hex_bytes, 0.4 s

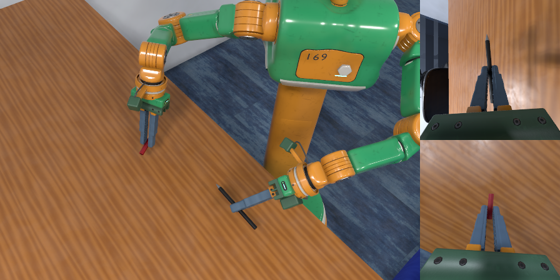R -133 826 662, -11 97 -24, -90 0 43, 10. L 78 817 475, -80 60 -5, 50 71 48, 7. Camera 894, 2 78 63, 100 -2 0

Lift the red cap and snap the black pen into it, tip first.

8925E57879A17324D1FEC800800800800800800FFD
